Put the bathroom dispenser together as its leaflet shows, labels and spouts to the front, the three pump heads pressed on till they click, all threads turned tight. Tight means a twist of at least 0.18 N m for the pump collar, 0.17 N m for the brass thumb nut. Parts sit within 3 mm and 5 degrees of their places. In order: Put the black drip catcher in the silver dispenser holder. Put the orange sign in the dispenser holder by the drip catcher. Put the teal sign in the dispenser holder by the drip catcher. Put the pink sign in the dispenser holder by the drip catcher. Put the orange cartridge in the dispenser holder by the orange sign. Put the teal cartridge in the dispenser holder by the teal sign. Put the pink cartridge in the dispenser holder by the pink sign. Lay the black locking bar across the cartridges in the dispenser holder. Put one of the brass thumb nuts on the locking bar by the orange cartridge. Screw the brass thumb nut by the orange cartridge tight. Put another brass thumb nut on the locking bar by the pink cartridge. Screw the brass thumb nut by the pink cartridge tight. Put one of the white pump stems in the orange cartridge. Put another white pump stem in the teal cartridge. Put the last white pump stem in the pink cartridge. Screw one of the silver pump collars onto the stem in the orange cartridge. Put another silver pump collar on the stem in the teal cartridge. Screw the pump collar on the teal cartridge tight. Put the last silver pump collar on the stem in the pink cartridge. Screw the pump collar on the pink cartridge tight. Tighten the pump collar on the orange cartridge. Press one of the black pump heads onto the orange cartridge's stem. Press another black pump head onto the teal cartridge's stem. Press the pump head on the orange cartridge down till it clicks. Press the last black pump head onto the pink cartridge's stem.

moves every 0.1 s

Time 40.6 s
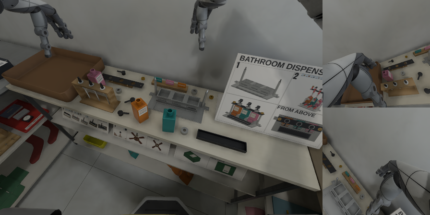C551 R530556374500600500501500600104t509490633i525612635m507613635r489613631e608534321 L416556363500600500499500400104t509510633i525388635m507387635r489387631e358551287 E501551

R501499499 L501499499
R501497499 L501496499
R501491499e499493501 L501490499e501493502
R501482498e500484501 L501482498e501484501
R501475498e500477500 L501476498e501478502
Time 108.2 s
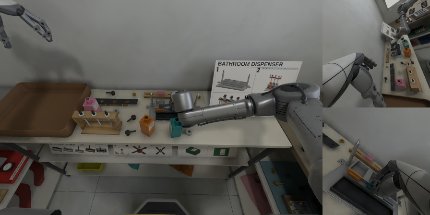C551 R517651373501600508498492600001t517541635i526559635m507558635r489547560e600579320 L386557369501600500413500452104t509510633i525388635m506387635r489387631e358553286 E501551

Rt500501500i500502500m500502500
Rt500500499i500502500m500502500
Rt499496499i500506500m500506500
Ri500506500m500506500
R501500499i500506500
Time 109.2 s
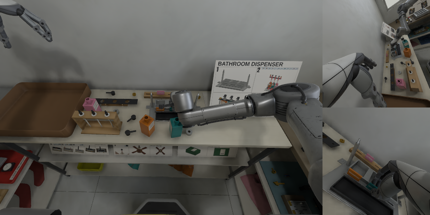C551 R517651373501600508498492600012t516537634i525565635m507565635r489544567e600579320 L386557369501600500413500452104t509510633i525388635m506387635r489387631e358553286 E501551

Rr500500504
R500493501t500498500i500502500m500502500
R498482505r500500501
R491477516
R482481532501501500500e474487516
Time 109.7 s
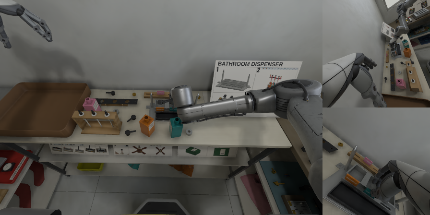C551 R515645376500600508498492600015t516535634i525566635m507566635r489543571e599576322 L386557369500600500413500452104t509510633i525388635m506387635r489387631e358553286 E501551

R476488543501502500500e464490518
R473492547501502500500e459495516
R475496545502501500500e458500513
R479499539503501501500e462502509
R484502529
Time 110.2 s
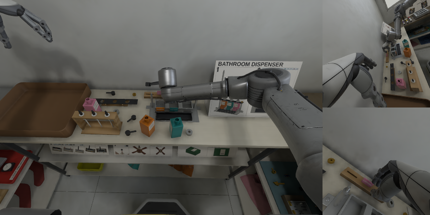C551 R502643400501600509501491600015t516535634i525567635m507566635r489543571e579573329 L386557369501600500413500452104t509510633i525388635m506387635r489387631e358553286 E501551

R490504519
R495505510
R499503503501501500500
hold
R501499498501500500500
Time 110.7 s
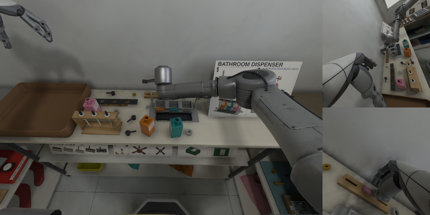C551 R498645406501599510502490599015t516535634i525567635m507566635r489543571e573575329 L386557369501600500413500452104t509510633i525388635m506387635r489387631e358553286 E501551

hold
hold
R501505499
R501510499
R501511499
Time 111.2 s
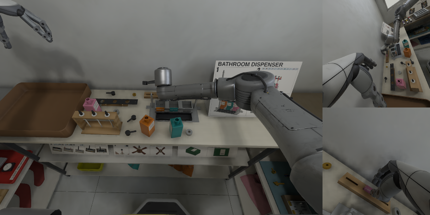C551 R498647406501599511502489599015t516535634i525567635m507566635r489543571e572577329 L386557369501600500413500452104t509510633i525388635m506387635r489387631e358553286 E501551

R501510499
R501508499
R501506499
hold
hold
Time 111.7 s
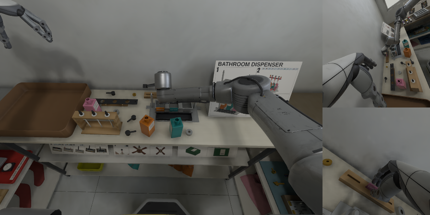C551 R498651406501599510502489599015t516535634i525567635m507566635r489543571e571579328 L386557369501600500413500452104t509510633i525388635m506387635r489387631e358553286 E501551

hold
Rt500502500i500498500m500497500
Rt501504500i500496500m500495500
hold
Ri500496500m500495500
Rt500503500i500496500m500495500
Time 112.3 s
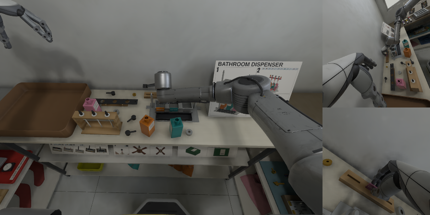C551 R498651406501599511502489599007t517539634i525562635m507561635r489543571e571579328 L386557369501600500413500452104t509510633i525388635m506387635r489387631e358553286 E501551

Ri500496500m500495500
Rt500503501i500496500m500496500
Rt500498500i500495500m499500500
Rt500502499i500499500m499498499
Rt501510496i499498498m499495497r500500498
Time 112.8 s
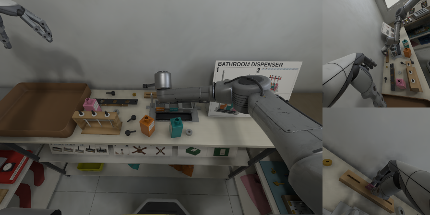C551 R498651406501599511502489599002t517539634i526557636m507557636r489543571e571579328 L386557369501600500413500452104t509510633i525388635m506387635r489387631e358553286 E501551

Rt502517494i499496497m500492496r500500497
Rt502517494i498494497r500500497
Rt501515495m499492496r500500497
Rt501514495r500500497
Rt501514495r500500497
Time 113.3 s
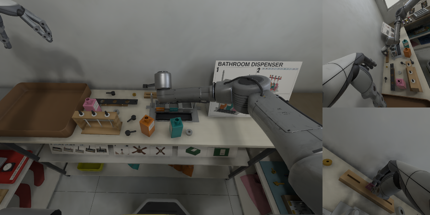C551 R498651406501599511502489599000t517542633i525558635m506557635r489543566e571579328 L386557369501600500413500452104t509510633i525388635m506387635r489387631e358553286 E501551

Rt501514495r500501497
Rt501514495r500501497
R501497499t501514495r500501497
R501492499t501514495
R501486499t500514495r500501498e500491503
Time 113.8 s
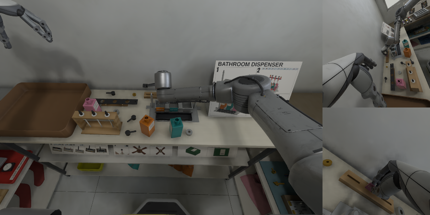C551 R498651406501599511502489599000t517542633i525558635m506557635r489545562e571579328 L386557369501600500413500452104t509510633i525388635m506387635r489387631e358553286 E501551

R501481499t500514495e501487504
R505478495t500514495r500502499
R511478489t500514495
R520480482499500499500t500514495
R530482474499500498500t500514495
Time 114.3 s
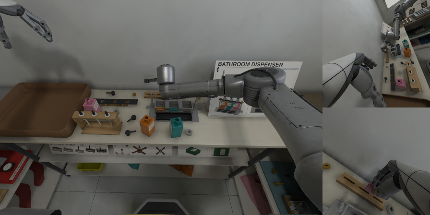C551 R503640402501599511502489599000t517542633i525558635m506556635r489547560e580572329 L386557369501600500413500452104t509510633i525388635m506387635r489387631e358553286 E501551

R536484468499500498500t500514495e539486493
R538487466498500498500t500514495
R538489466498499497500t500514495
R538490465498499497500t499514495
R537496466498500498500t499514495e535491484
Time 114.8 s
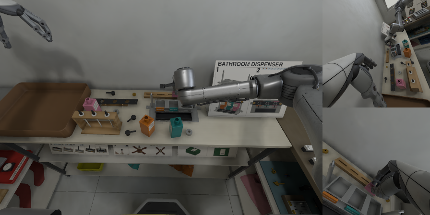C551 R520633387505599510500490599000t517542633i525558635m506556635r489547560e602566323 L386557369501600500413500452104t509510633i525388635m506387635r489387631e358553286 E501551

R535507467498500498500t499514495
R529518473498500498500t499514495
R520527482498500498500t499514495
R511528491t499514495
R505523495t499514495
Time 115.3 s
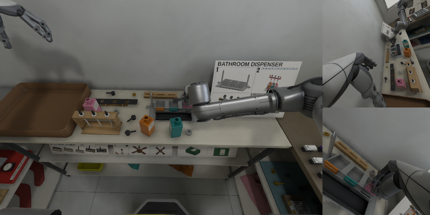C551 R534642374508599508500492600000t517542633i525558635m506556635r489547560e612570315 L386557369501600500413500452104t509510633i525388635m506387635r489387631e358553286 E501551

R503513497t499514495e498505500
R502504498t499514495e499500501
Rt498514495
Rt498514495
Rt498514495
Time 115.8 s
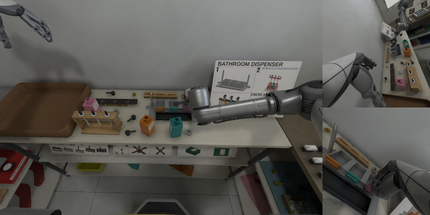C551 R535646373508599508500492600000t517542633i525558635m506556635r489547560e612571315 L386557369501600500413500452104t509510633i525388635m506387635r489387631e358553286 E501551

R501500500500498500500t498514495
R501501500500493500500t498514495
R501501499499492501500t498514495i499494498
R501501499t498514495
R501502499t498514495
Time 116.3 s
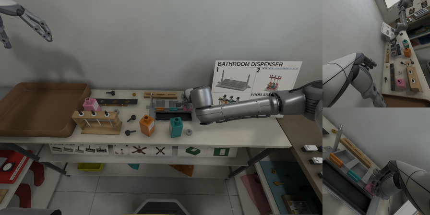C551 R535647373507599507492493599000t517542633i525558635m506556635r489547560e614571314 L386557369501600500413500452104t509510633i525388635m506387635r489387631e358553286 E501551

R501502499t498514495
R501502499t497514495
R500502499t497514495
R500503498t497514495
R501503498501500502500t497514495
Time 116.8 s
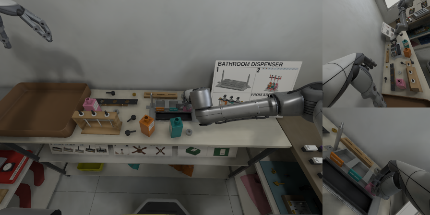C551 R535648373507600507492494599000t517542633i525558635m506556635r489547560e614572314 L386557369501600500413500452104t509510633i525388635m506387635r489387631e358553286 E501551

R503503499501500503500t497514495
R504504499500500504500t497514495
R503504499500500504500t497514495
R503504499500500503500t497514495
R502502499500500502500t497514495
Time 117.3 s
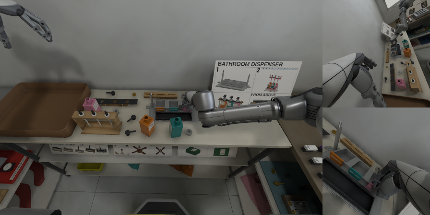C551 R536651373501600507492493599000t517542634i525558635m506556635r489547560e616574311 L386557369501600500413500452104t509510633i525388635m506387635r489387631e358553286 E501551

Rt497514495
R500500499t496514495
Rt496514495
Rt496514495
R501500499t498507498i500497499m500496499
Rt500501500i500499500m500499500
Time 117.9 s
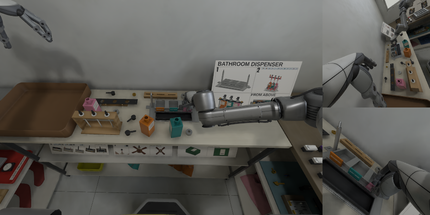C551 R536651373500600507492493599000t517541634i525558635m506556635r489547560e616575311 L386557369501600500413500452104t509510633i525388635m506387635r489387631e358553286 E501551

Rt500499500i500501500m500501500
hold
Rt500500499i500502500m500502499
Ri500502500m500502500
Rt500498499i500504500m500503500
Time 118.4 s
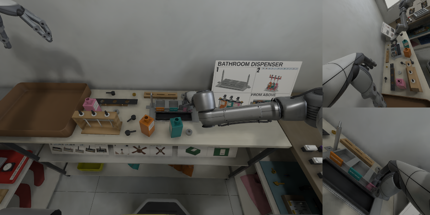C551 R536651373500600507492493599003t517539634i525559635m506558635r489547560e616575311 L386557369501600500413500452104t509510633i525388635m506387635r489387631e358553286 E501551

Rt500498500i500505500
hold
Rt500501501i500503501
Rt500502500i500500501
Ri500498500m500502501
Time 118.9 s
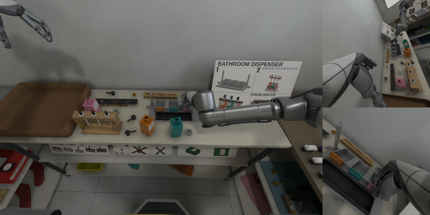C551 R536651373500600507492493599007t517539634i525564635m506560634r489547560e616575311 L386557369501600500413500452104t509510633i525388635m506387635r489387631e358553286 E501551

hold
R500498499t500499500i500500499m499503501
R498489497500499500500t499494500i500505500m500510501r500498504
R493478495500497500500t498491500i501509500m500513500r500497507e500485505
R482471489500493500500t498489501i501511501m501512500r500497507e495480510
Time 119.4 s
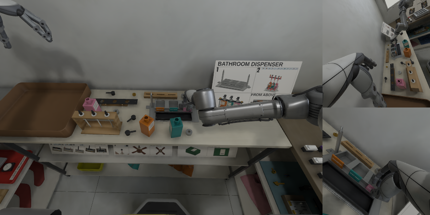C551 R534647372500600507490493599018t516534634i525567635m506569635r489545564e617572312 L386557369501600500413500452104t509510633i525388635m506387635r489387631e358553286 E501551

R470470482499489500500t498489501i501511501m501509500r500499506
R463474478498486500500r500500504
R461477477498485500500
R460478476498485500500e481485516
R460479476498485500500r500500501
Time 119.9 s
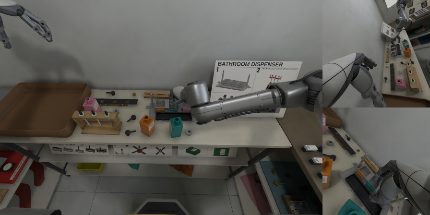C551 R515633361499600505466495594038t514523634i526578636m507578635r489544571e610564319 L386557369501600500413500452104t509510633i525388635m506387635r489387631e358553286 E501551

R459479476498485500500
R460479476498485499500
R460480476498484499500e473484516
R460482476498484500500e471485515
R463489479498487500500e472491513
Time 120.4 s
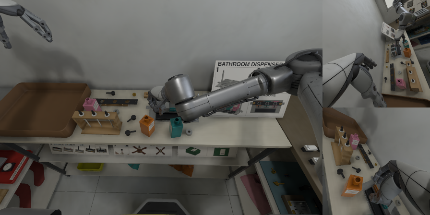C551 R495624350500600502443498582039t514523635i526578636m507578635r489544571e596556327 L386557369501600500413500452104t509510633i525388635m506387635r489387631e358553286 E501551

R469497482499489500500e475498510
R480504487499492500500e482503506
R490508492499495500500e489505503
R497506496
hold
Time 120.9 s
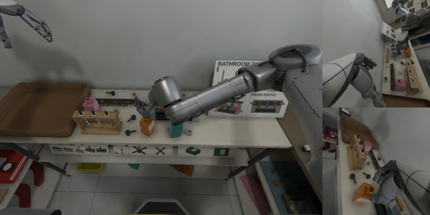C551 R483625343501600500431501572039t514523635i526578636m507578635r489544571e588556330 L386557369501600500413500452104t509510633i525388635m506387635r489387631e358553286 E501551

hold
hold
R501506499
R502513498
R502515498
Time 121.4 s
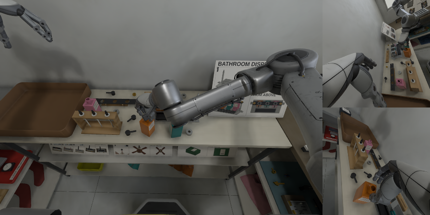C551 R483628342501600500431500572039t514523635i526578636m507578635r489544571e588559330 L386557369501600500413500452104t509510633i525388635m506387635r489387631e358553286 E501551

R501513499
R501510499
R501507499
R501504499
hold
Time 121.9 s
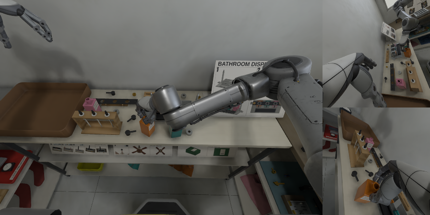C551 R483633342500600500431500572039t514523635i526578636m507578635r489544571e588564329 L386557369501600500413500452104t509510633i525388635m506387635r489387631e358553286 E501551

hold
Rt501503500i500497500m500498500
Rt501506500i500494500m500495500
Rt501506500i500494500
Rt501505500i500494500m500495500
Rt500501499i499498499m500495500
Rm500495500
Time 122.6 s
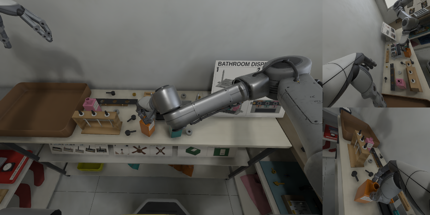C551 R483633342500600500431500572030t515527635i526574636m507572635r489544571e588564329 L386557369501600500413500452104t509510633i525388635m506387635r489387631e358553286 E501551

Rm500495500
Rt500501500m500495500
Ri500499500m500495500
Ri500501500m500495500
Rm500495500
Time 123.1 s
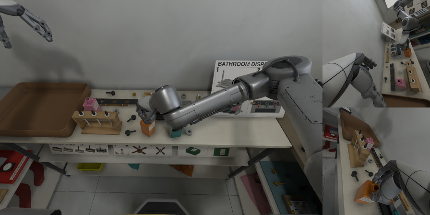C551 R483633342500600500431500572025t515527634i525573635m507564635r489544571e588564329 L386557369501600500413500452104t509510633i525388635m506387635r489387631e358553286 E501551

Rm500498500
Rt501511498i500495499m500497498r500500499
Rt502522494i499490498m499493496r500500497
Rt503528491i499487497m499488494
Rt502523492m499486493r500500497
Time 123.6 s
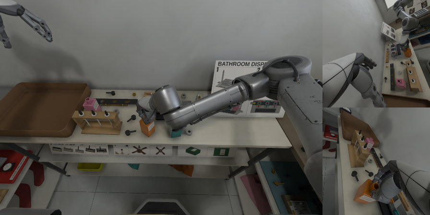C551 R483633342500600500431500572016t516533633i525566634m506564636r489544569e588564329 L386557369501600500413500452104t509510633i525388635m506387635r489387631e358553286 E501551

Rt502523493i499492498m499482492r500500497
Rt501523493r500500497
Rt501523492m500483492r500500497
R501498499t501523491r500501497
R501492499t501524491r500501497
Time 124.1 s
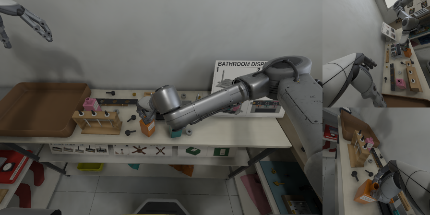C551 R483633342500600500431500572015t516533634i525565634m505562636r489544564e588564329 L386557369501600500413500452104t509510633i525388635m506387635r489387631e358553286 E501551

R502485501501501500500t501523492r500501497
R507477507500503500500t501523492e504479502
R512470514499505500500t501523492r500501498e509471501
R519466523499507500500t500523492e512467499
R525466531499510499500t500523492r500501499
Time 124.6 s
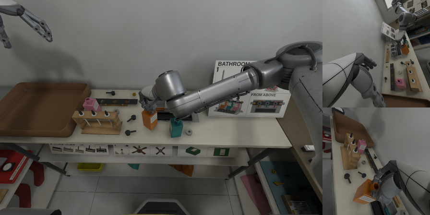C551 R487620349500600499436501577015t516533634i525565634m506562636r489546560e592552329 L386557369501600500413500452104t509510633i525388635m506387635r489387631e358553286 E501551

R527469536499516499500t500523492
R526475539500523499500t500523492r500501500
R522482538501528500500t500523492
R517489536501531500500t500523492e488495505
R511501534502532499500t500523492e477503509
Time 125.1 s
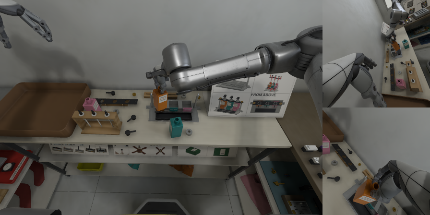C551 R499609369500600498474502597015t516533634i525565634m506562636r489547560e594544329 L386557369501600500413500452104t509510633i525388635m506387635r489387631e358553286 E501551

R507512533502531499500t499523492e471511511
R501524526502525499500t499523492
R496528519502518499500t499523492
R495526510501511500500t499523492
R496518504501506500500t499523492i499493497
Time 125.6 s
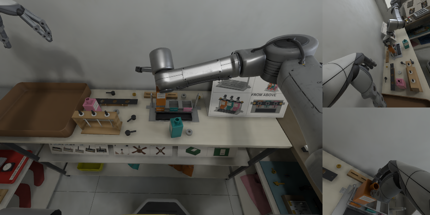C551 R499620382500600499514501599015t516533634i525565634m506562636r489547560e581552332 L386557369501600500413500452104t509510633i525388635m506387635r489387631e358553286 E501551

R498509500t499523492
Rt499523492
Rt498523492
Rt498523492
R501500499t498523492
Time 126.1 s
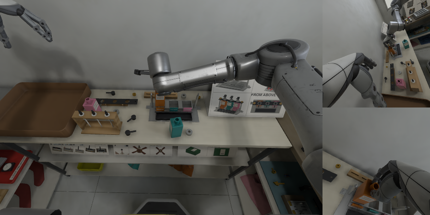C551 R498622383500600500516500599015t516533634i525565634m506562636r489547560e579554332 L386557369501600500413500452104t509510633i525388635m506387635r489387631e358553286 E501551

R501500499501500499500t498523492
R502501499502501498500t498523492
R501501499501501498500t498523492
R501502499t498523492m500483491
R501503499t498523492
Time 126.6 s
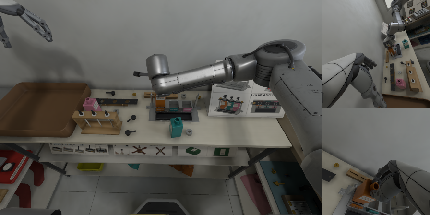C551 R499624383503600501517498598015t516532634i525564633m508562636r489547560e578555333 L386557369501600500413500452104t509510633i525388635m506387635r489387631e358553286 E501551

R501504499t497523492
R501504499t498523492m497484491
R501506498t498524492i499495499m497484492
R502508498t498524492
R501499500t497523492i499494498m500484492
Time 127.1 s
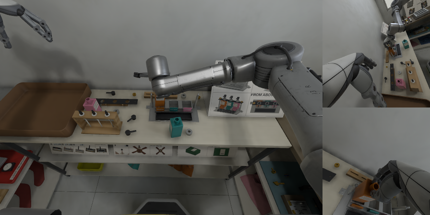C551 R498625383503600501517498599015t516532634i525564634m507562635r489547560e578556333 L386557369501600500413500452104t509510633i525388635m506387635r489387631e358553287 E501551

Rt497523492
R501500499t497524492
Rt497524492m497484492
Rt498524492
Rt498524492
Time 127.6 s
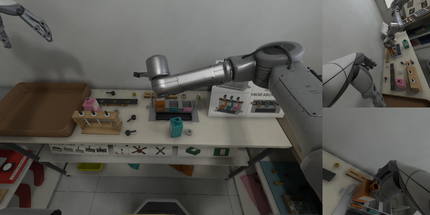C551 R498624383503600501517498598015t515532634i525564633m508562636r489547560e578556333 L386557369501600500413500452104t509510633i525388635m506387635r489387631e358553286 E501551

Rt498524492
R501498499t498524492m498484491
R501496499t498524492
R501495499t498524492i499495498
R501494499t498524492
R501495499t498524492
